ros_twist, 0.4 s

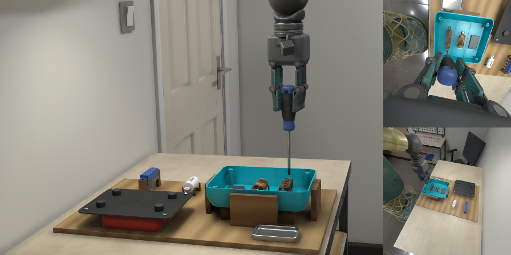R 535 -5 1104, 0 0 -100, 97 -23 0, 31. Base. Camera 394 1362 1339, 25 -95 -20, -97 -25 -4

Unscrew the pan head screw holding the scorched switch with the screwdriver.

twist: {linear: {x: 0.001, y: -0.001, z: -0.011}, angular: {x: 0.00, y: 0.00, z: 0.00}}
gripper: {position: 0.000}
cmd_vel: {linear: {x: 0.000, y: 0.000}, angular: {z: 0.000}}
